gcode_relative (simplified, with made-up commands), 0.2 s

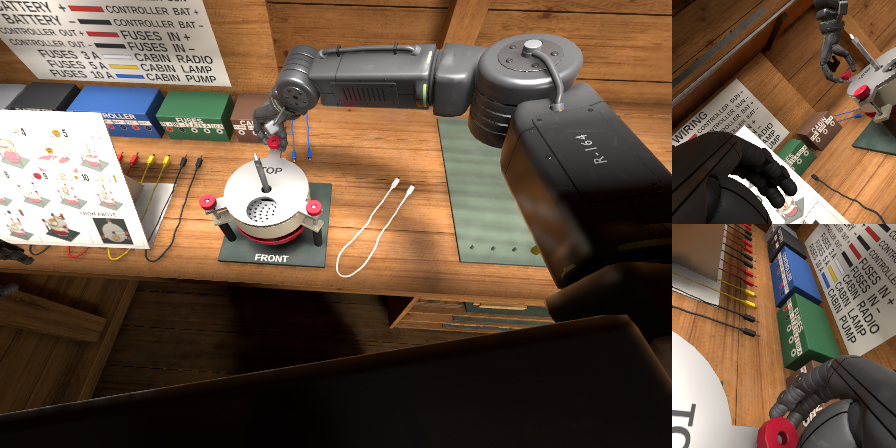R 598 53 988, -1 -2 -100, 72 70 -3, 30, tips 12 18 105, 20 60 105, 5 60 105, -8 34 51, -19 34 46. L 341 441 1032, 37 -21 -91, -78 45 -42, 32, tips 13 -17 105, 20 -62 105, 5 -61 105, -8 -34 56, -18 -33 50. Base. Camera 119 -8 1445, 49 -8 -87, -15 -99 0

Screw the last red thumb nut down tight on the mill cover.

T1 G91 G1 X0.4 Y-0.3 Z0.0 A0.2 B0.0 C20.4 S30.1
T1 M100 (ring) -0.4 0.0 1.3
T2 G91 G1 X0.0 Y0.0 Z0.0 A0.0 B0.0 C0.0 S31.9
